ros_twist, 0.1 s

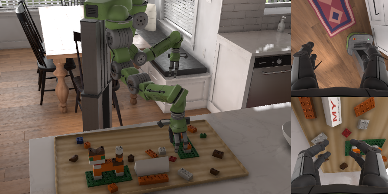R 452 -544 117, 8 5 -100, -40 92 1, 53, tips 18 -34 147, 18 35 146, -18 34 147, -18 -34 146. L 316 396 73, 0 0 -100, 0 -100 0, 126, tips 18 74 147, 18 -74 147, -18 -74 147, -18 74 147. Base. Camera 530 -1779 982, -17 87 -46, 98 20 3

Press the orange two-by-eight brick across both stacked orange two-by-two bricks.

right_twist: {linear: {x: -0.125, y: -0.243, z: -0.004}, angular: {x: -0.08, y: 0.13, z: 0.01}}
right_gripper: {position: 0.053}
right_thumb: {thumb_x: 0.000, thumb_y: 0.000, thumb_z: 0.000}
right_index: {index_x: 0.000, index_y: 0.000, index_z: 0.000}
right_middle: {middle_x: 0.000, middle_y: 0.000, middle_z: 0.000}
right_ring: {ring_x: 0.000, ring_y: 0.000, ring_z: 0.000}
left_twist: {linear: {x: 0.000, y: 0.000, z: 0.000}, angular: {x: 0.00, y: 0.00, z: 0.00}}
left_gripper: {position: 0.126}
left_thumb: {thumb_x: 0.000, thumb_y: 0.000, thumb_z: 0.000}
left_index: {index_x: 0.000, index_y: 0.000, index_z: 0.000}
left_middle: {middle_x: 0.000, middle_y: 0.000, middle_z: 0.000}
left_ring: {ring_x: 0.000, ring_y: 0.000, ring_z: 0.000}
cmd_vel: {linear: {x: 0.000, y: 0.000}, angular: {z: 0.00}}
